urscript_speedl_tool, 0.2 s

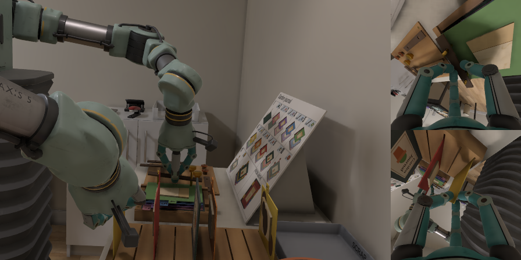R -118 250 649, -1 60 80, -100 2 -3, 11, tips 0 -14 146, 11 7 147, -11 6 147. L -30 290 989, -1 93 36, 2 36 -93, 11, tips 0 18 146, 7 -9 144, -6 -9 144. Base. Camera 1168, 1 18 98, 100 -6 0

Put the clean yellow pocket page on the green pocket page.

speedl(in_tool([0.000, 0.000, 0.000, 0.00, 0.00, 0.00]), a=5) # right
rq_move(251) # right
set_thumb([0.000, 0.017, 0.000]) # right
set_index([-0.015, -0.012, 0.001]) # right
set_middle([0.019, -0.012, 0.001]) # right
speedl(in_tool([0.000, 0.007, 0.019, 0.00, 0.00, 0.00]), a=5) # left
rq_move(255) # left
set_thumb([0.000, 0.043, 0.011]) # left
set_index([0.041, -0.027, 0.015]) # left
set_middle([-0.042, -0.032, 0.017]) # left
set_base([0.000, 0.000, 0.00])
